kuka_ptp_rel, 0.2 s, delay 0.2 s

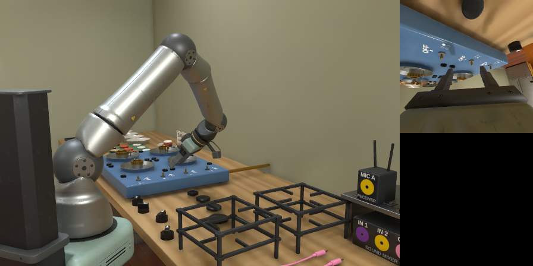R joints 37 42 28 98 30 57 59, 567 -2 961, 3 70 -72, -100 5 0, 64. Torso joints 535. Base. Camera -657 -598 1307, 91 38 -17, 38 -93 -1

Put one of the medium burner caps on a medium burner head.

PTP_REL {A1 4.52, A2 2.24, A3 -1.83, A4 -0.68, A5 -1.56, A6 3.34, A7 -5.47}
